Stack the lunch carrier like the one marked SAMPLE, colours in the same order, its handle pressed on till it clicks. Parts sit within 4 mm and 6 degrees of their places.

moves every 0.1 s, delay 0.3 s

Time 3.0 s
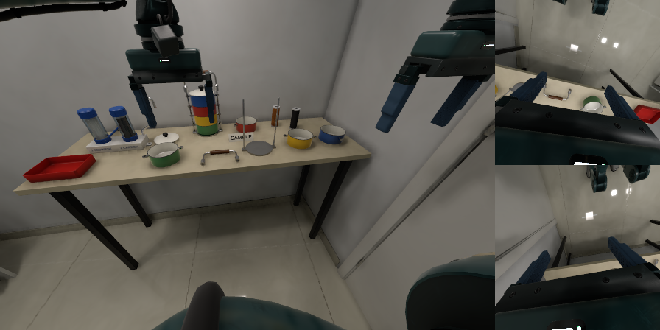C537 R571531319500600500402500479110e615496261 L464537334501600499402501480110e416495279

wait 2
R498501500500501502500
R495502500500503505500
R492503500500506508500e504504496
R489503500500508512500e505505493
R486502499500510516500e508509492
R482501500499512519500e510512492
R478499501498515522500e510514492
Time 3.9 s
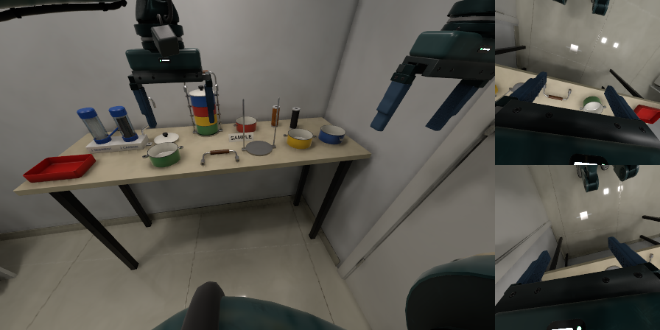C537 R568532318491600501401491486110e616497260 L464537334501600499402501480110e416495279

R475495502496517526500e511516492
R473490503494519529500e512519492
R472485504491520532500e512521493
R471479506488521536500e512524494
R472471509484522539500e512526496
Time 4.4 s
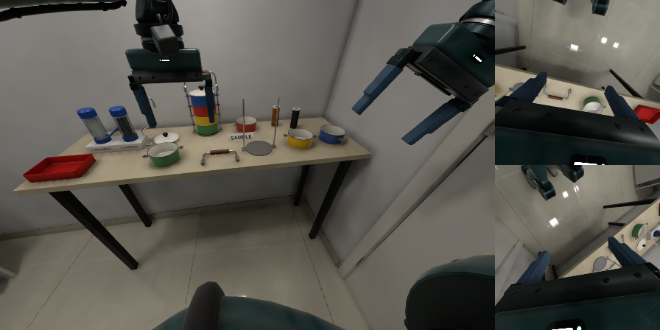C537 R557531319452588504413452513110e621503256 L464537334501600499402501480110e416495279

R476465511479521541500e511528499
R482460514473520543500e510530501
R487458518468518545500e508531504
R493458523463516546500e506531508
R499462528458512546500e505531511
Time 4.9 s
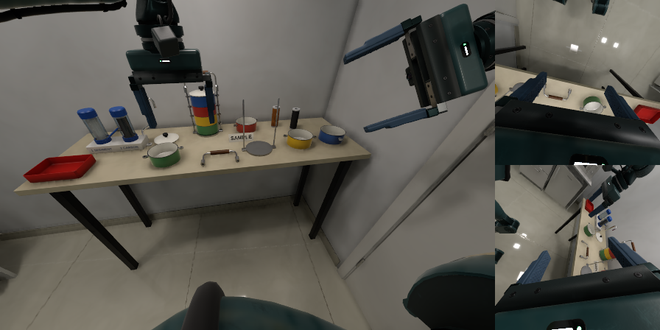C537 R542514324406532515484425564110e628520254 L464537334501600499402501480110e416495279

R503468532454508546500e502528516
R504478537450504545500e501527519
R501491540446501543500e497525523
R495505541443497540500e495523525
R487519539441495537500e492517527 Le500499499
